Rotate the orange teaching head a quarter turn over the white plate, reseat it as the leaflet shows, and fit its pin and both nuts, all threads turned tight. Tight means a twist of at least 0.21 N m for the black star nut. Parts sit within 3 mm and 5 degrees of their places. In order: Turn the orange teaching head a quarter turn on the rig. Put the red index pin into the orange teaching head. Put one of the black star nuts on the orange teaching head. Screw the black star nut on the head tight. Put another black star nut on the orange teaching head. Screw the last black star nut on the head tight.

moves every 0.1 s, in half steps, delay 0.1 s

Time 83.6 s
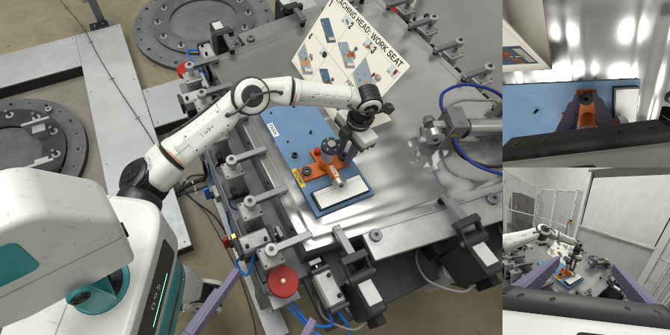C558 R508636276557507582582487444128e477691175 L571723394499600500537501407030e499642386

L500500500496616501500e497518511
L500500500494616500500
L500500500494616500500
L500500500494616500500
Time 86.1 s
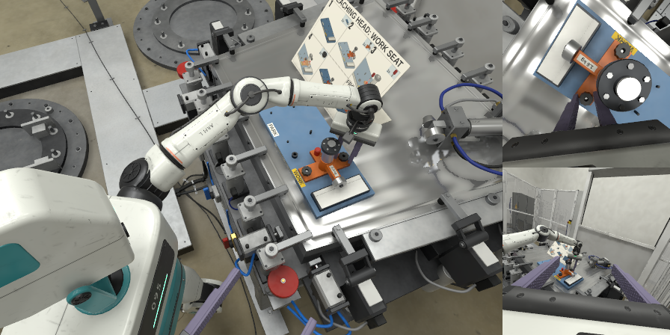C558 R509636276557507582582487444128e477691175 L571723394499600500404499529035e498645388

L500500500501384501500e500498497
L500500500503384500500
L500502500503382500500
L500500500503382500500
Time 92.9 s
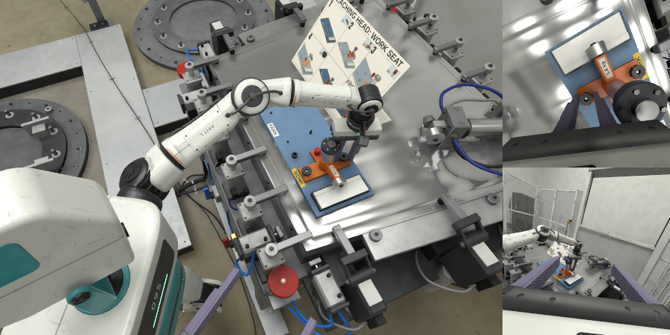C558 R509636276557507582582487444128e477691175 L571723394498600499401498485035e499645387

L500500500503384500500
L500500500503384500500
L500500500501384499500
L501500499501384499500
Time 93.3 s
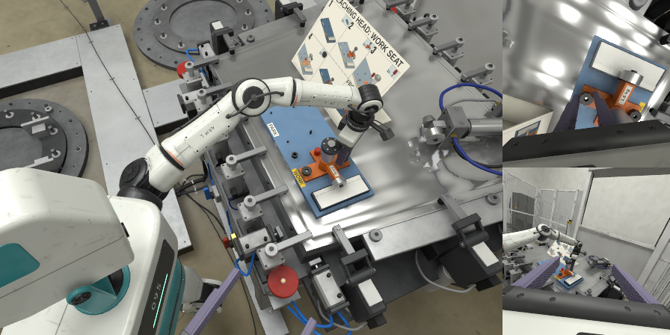C558 R509636276557507582582487444128e477691175 L571723394498600499448498414035e499642385

L499500499501384501500
L500500500501384501500
L500500500503384500500
L500500500503384500500e502494496
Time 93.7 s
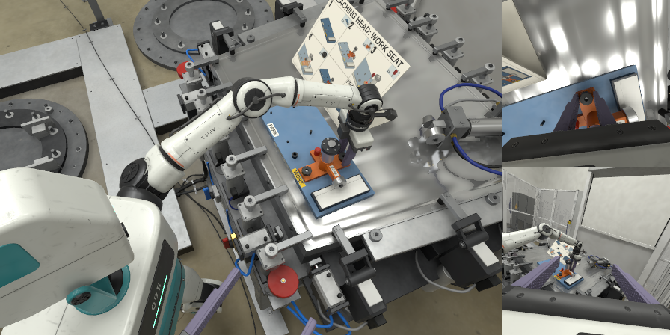C558 R509636276557507582582487444128e477691175 L571723394498600499533499405035e500640383

L500500500503384500500
L500500500501384501500
L500500500501384501500
L500500500503384500500e500496497
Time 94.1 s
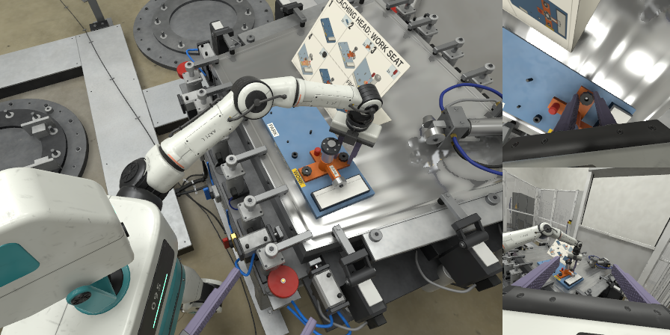C558 R509636276557507582582487444128e477691175 L571723394498600499593501465035e500639382

L500500500503384500500e500500503
L500500500501384501500e501504501
L500500500501382501500
L500500500501382501500e501500499
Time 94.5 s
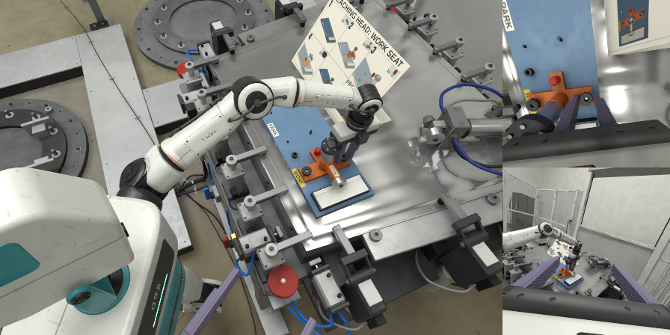C558 R509636276557507582582487444128e477691175 L571723394499600499587502549035e500638381

L500500500501384501500
L499502501503392503464
L500500500501432501500
hold
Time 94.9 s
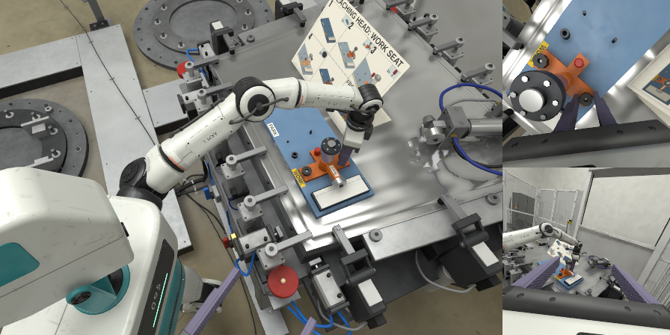C558 R509636276557507582582487444128e477691175 L571723394498600499524501597035e501638379

hold
L500500500500500500500
hold
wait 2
L500500500500550500500
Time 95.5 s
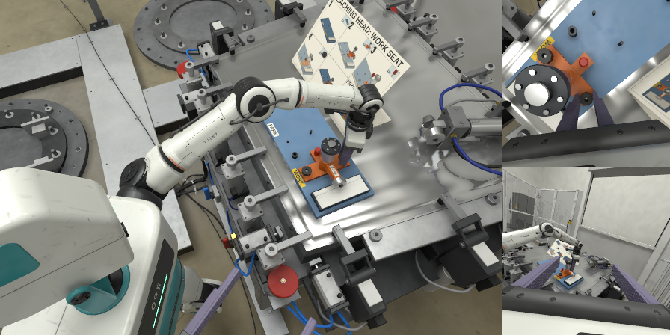C558 R509636276557507582582487444128e477691175 L571723394498600499520501598030e501637379

L500500500499598499500
L500500500499614499500e491508520
L500500500497616500500
L499500499496616498500
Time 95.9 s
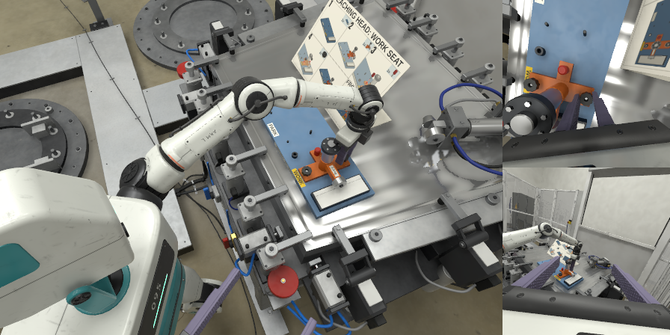C558 R509636276557507582582487444128e477691175 L571723394498600500577501563030e500638381

L499500499494616500500
L499500499496616501500
L499500499496616501500
L499500499496616501500
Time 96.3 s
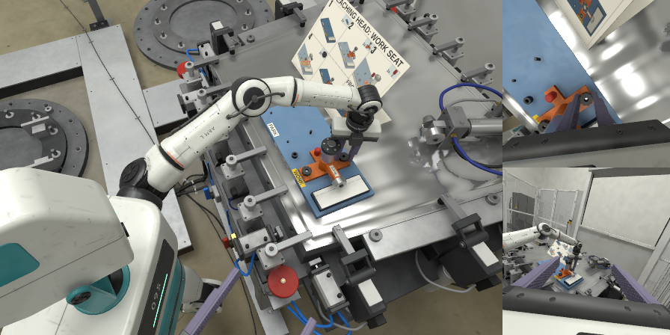C558 R509636276557507582582487444128e477691175 L571723394499600500598501481030e499640384

L499500499496616501500
L499500499497616500500
L499500499497616500500e497512511
L499500499497616500500
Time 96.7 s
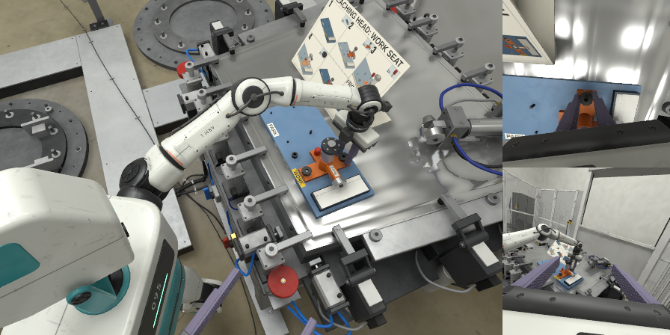C558 R509636276557507582582487444128e477691175 L571723394499600500548501412030e499642385

L499500499496616501500
L499500499496616501500
L499500499494616500500
L499500499494616500500
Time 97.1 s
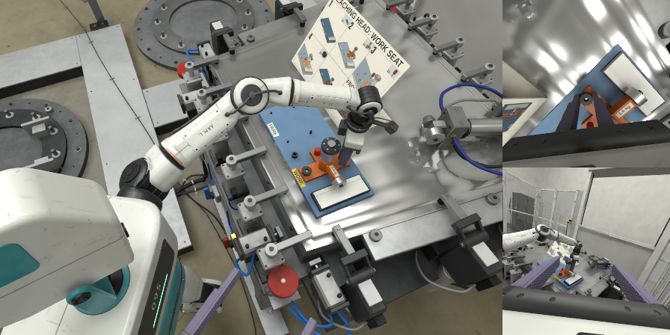C558 R509636276557507582582487444128e477691175 L571724394499600501454500411030e498644387

L500500500494616503500e498520507
L500500500494616503500
L500500500496616501500
L500500500496616501500
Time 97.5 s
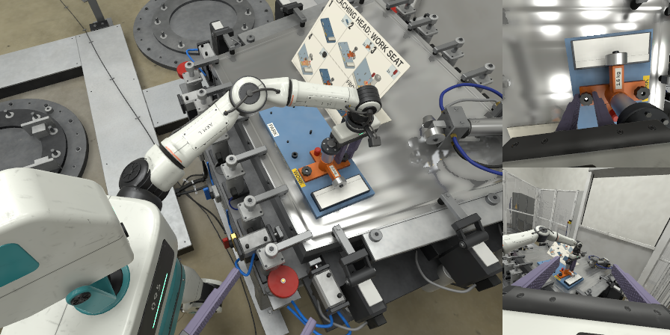C558 R508636276557507582582487444128e477691175 L571724394499600500405499468030e498646389

L500500500497616503500
L500500500497616503500
L500500500497616503500e502500493
L500500500499616501500
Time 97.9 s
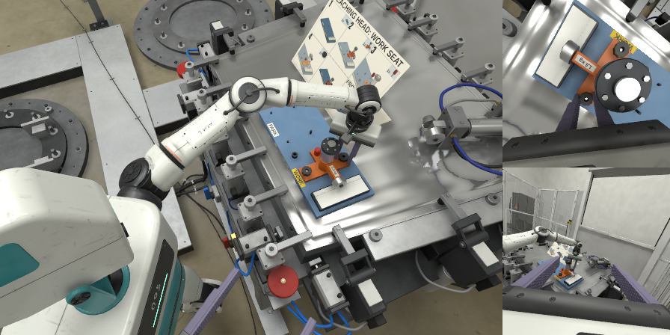C558 R508636276557507582582487444128e477691175 L571724394499600499415499552030e497647390

L500500500497608500510
L500500500497568500505
L500500500499524501500
L500500500500504500500
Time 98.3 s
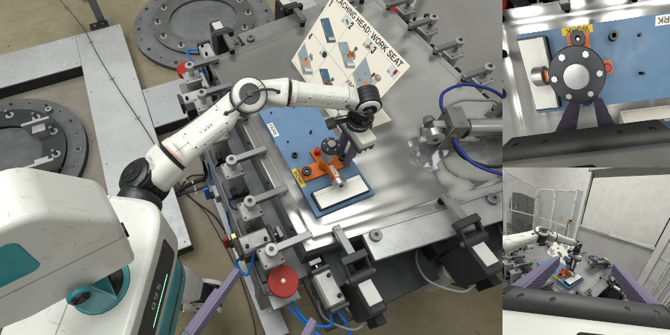C558 R509636276557507582582487444128e477691175 L571724394498600500462500592030e498647389

hold
hold
hold
hold
L500500500500454500500
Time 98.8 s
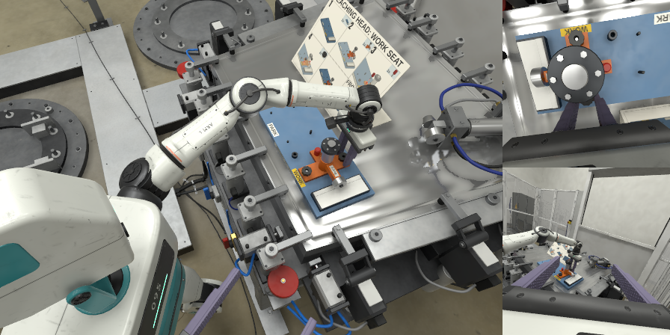C558 R509636276557507582582487444128e477691175 L571724394499600500462500593035e498647389

L500500500500408500500
L500498500501392501500
L500500500501390501500
L500500500503390500500
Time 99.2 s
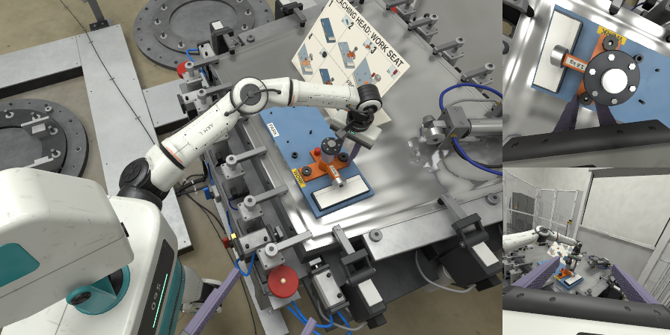C558 R509636276557507582582487444128e477691175 L571724394498600499414499551035e498646388

L499500499503390500500
L499500499501390501500
L500500500501390501500
L501500501503390500500
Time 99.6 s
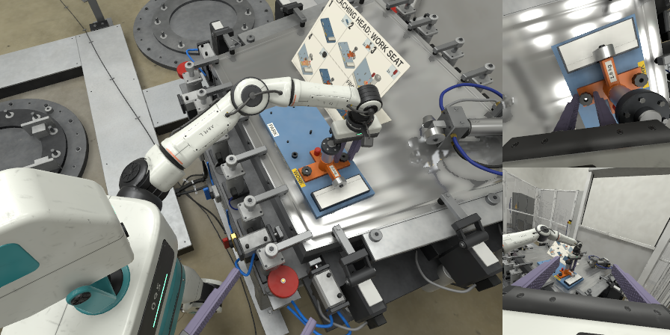C558 R508636276557507582582487444128e477691175 L571724394498600499404498471035e499644387

L500500500503390500500
L500500500503390500500
L500500500503390500500
L500500500501390499500
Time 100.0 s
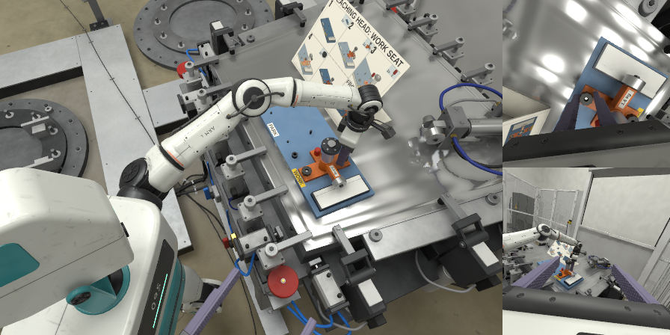C558 R509636276557507582582487444128e477691175 L571724394498600500457499410035e499642385

L500500500501390499500
L500500500501390501500
L500500500501390501500e504498493
L500500500503390500500
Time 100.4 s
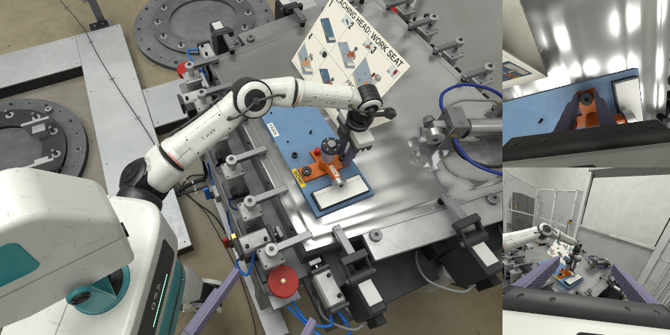C558 R509636276557507582582487444128e477691175 L571724394498600499538500407035e500640383

L500500500503390500500
L500500497501392501500
L500500500501398501464e503498494
L500500500503436500500
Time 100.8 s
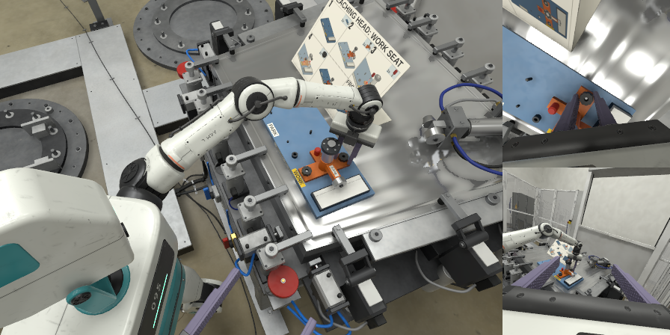C558 R509636276557507582582487444128e477691175 L571724393498600499593501464035e500638381

hold
L500500500500498500500
hold
hold
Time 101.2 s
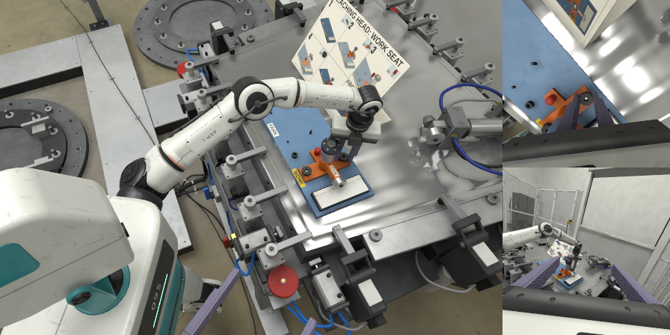C558 R509636276557507582582487444128e477691175 L571724394499600499598501482030e500638381

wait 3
L499500501499548501500
L499500501497598500500
L500500500497616500500
L500500500497616500500
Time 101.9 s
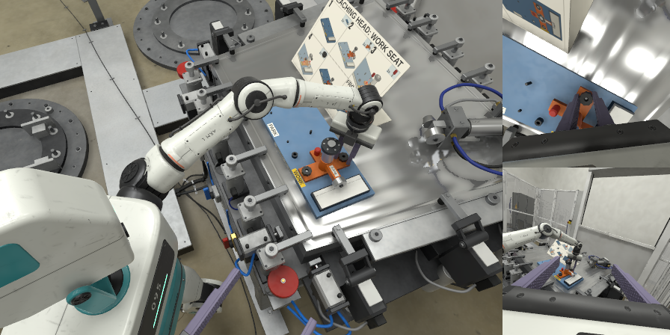C558 R509636276557507582582487444128e477691175 L571724394498600499580501440030e500639382

L500500500497616500500
L500500500496616498500
L500500500496616498500
L500500500494618500500
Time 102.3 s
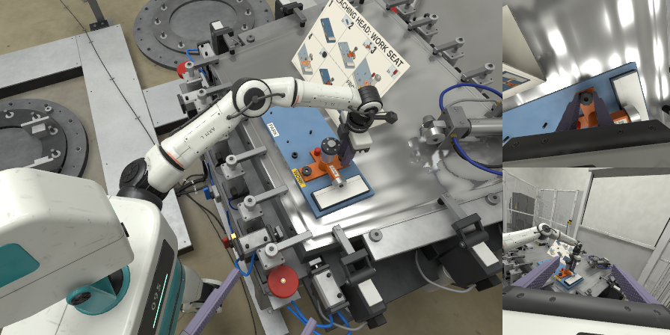C558 R509636276557507582582487444128e477691175 L571724394498600500505501400030e499640384

L501500499494618500500
L501500499494616500500e497516514
L501500499496616501500
L501500499496618501500
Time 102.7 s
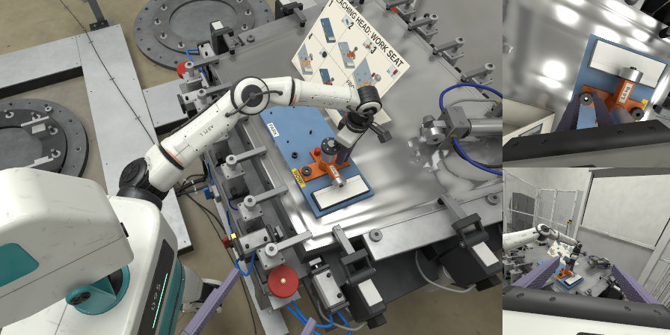C558 R508636276557507582582487444128e477691175 L571724394499600501419499441030e498643387

L500500497496618501500
L500500497496614501500
L500500497496602501500
L499500499497592503500
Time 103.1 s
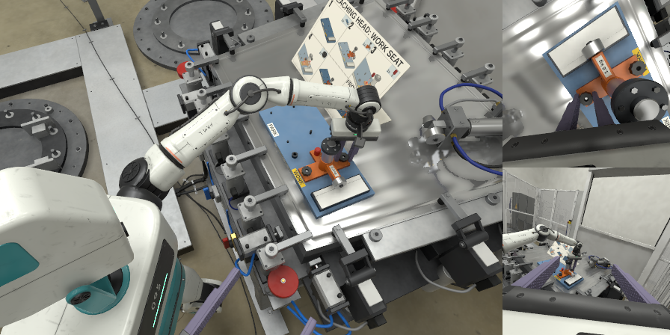C558 R509636276557507582582487444128e477691175 L571724394499600500401499511030e498644388

L499500499497586503500
L499500499499580501500
L499500499500554500500
hold
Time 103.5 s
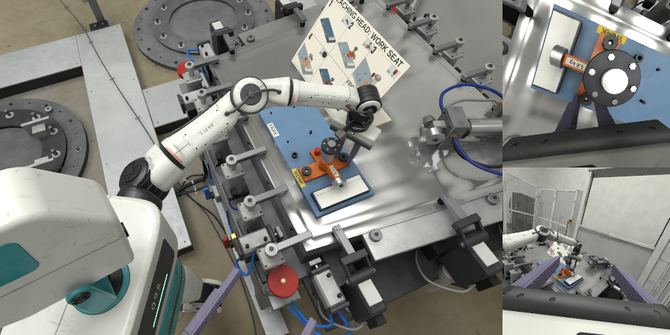C558 R509636276557507582582487444128e477691175 L571724394499600499423500564031e498645388

L500500500
hold
L500500500500502500510
L500500500500502500505
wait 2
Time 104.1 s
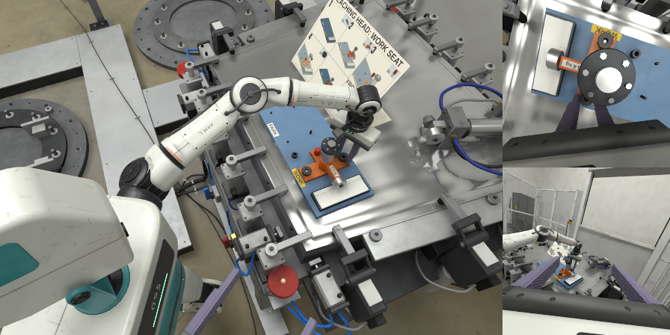C558 R509636276557507582582487444128e477691175 L571724394499600499426499567040e498645388

hold
hold
L500494500
L501472501e500498500
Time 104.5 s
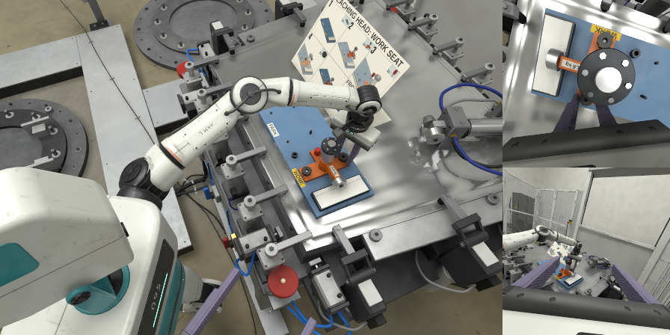C558 R509636276557507582582487444128e477691175 L571724394499600499426499568035e498645388

L504446502
L504428502
L504416502
L501414501501500499500
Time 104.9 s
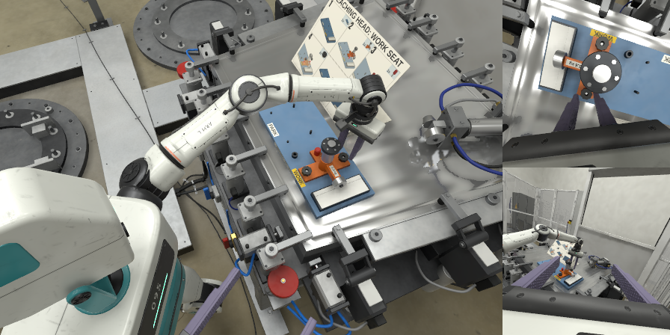C558 R509636276557507582582487444128e477691175 L572714394499600499426500568035e498643387

L499416499502500496540
L492422497503500492540
L485428495506500489540
L478438494507500482540
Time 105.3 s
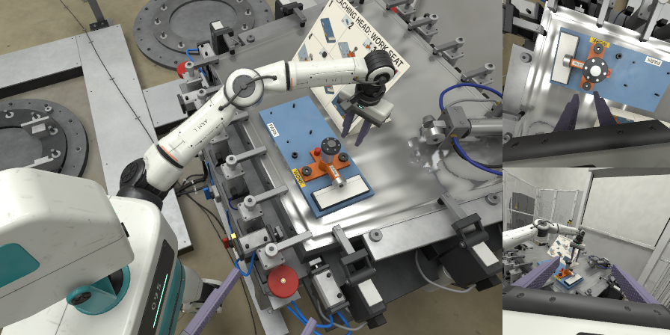C558 R509636276557507582582487444128e477691175 L571695394503600500426502568035e495635386

L471448489509500478540
L462458486511500473540e411486566
L462466486511500471540e414502563
L476480490506500480540
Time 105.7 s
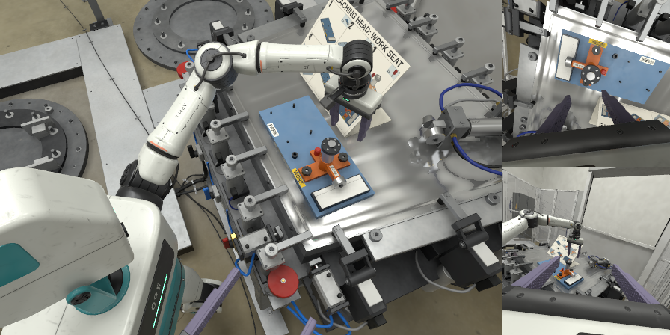C558 R508636276557507582582487444128e477691175 L565684392519598508427509568075e479628397

L492494494502500496540
L500502497500502503531
hold
hold
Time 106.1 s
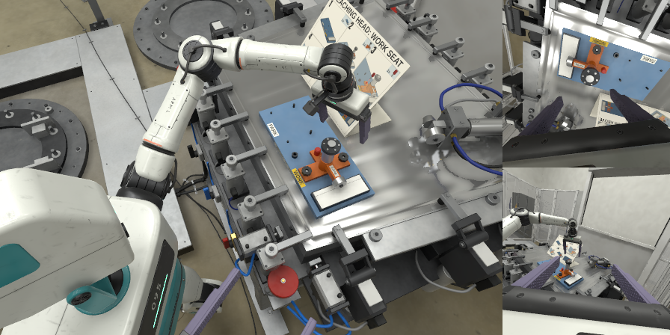C558 R509636276557507582582487444128e477691175 L562681390528596511428513569115e472628402

hold
hold
hold
hold
